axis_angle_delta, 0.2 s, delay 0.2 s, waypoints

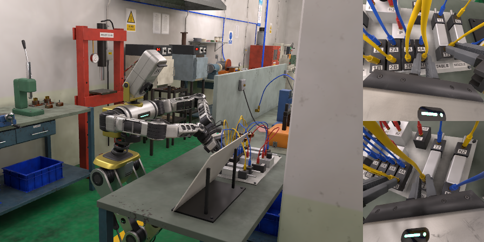R 546 118 74, 63 37 -69, 51 -86 0, 13. L 517 203 75, 70 -18 -69, -25 -97 0, 13. Base. Camera 1209 -1585 672, -47 86 -22, 87 49 4

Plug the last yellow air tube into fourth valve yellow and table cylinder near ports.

right position: 0.1 -0.1 -1.7; rotation: -0.49 0.87 -0.06 1.4; gripper: 0.0
left position: 0.1 0.0 -1.5; rotation: -0.02 0.94 -0.33 1.6; gripper: 0.0
base: 0.0 0.0 0.0
